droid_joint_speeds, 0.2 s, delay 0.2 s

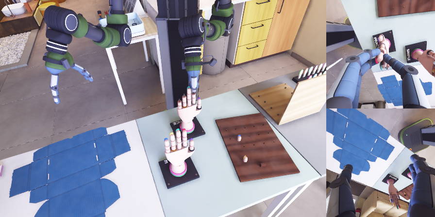R joints 3 14 115 -11 -91 -167, 565 -269 353, -1 0 -100, -94 35 0, 126, tips 0 -75 146, 12 74 147, -12 74 147. L joints -18 -13 130 -18 -86 -156, 394 155 262, -8 2 -100, 98 18 -8, 4, tips 0 12 145, 12 -9 147, -12 -9 146. Torso joints 800. Base. Camera 1031 237 792, -67 -24 -71, -24 97 -10

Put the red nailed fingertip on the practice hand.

[0.00, 0.00, 0.00, 0.00, 0.00, 0.00, 0.00, 0.000, 0.000, 0.000, 0.000, 0.000, 0.000, 0.000, 0.000, 0.000, 0.00, -0.01, -0.01, 0.00, 0.01, 0.01, 1.00, 0.000, 0.000, 0.000, 0.000, 0.000, 0.000, 0.000, 0.000, 0.000, 0.000, 0.000, 0.000, 0.00]
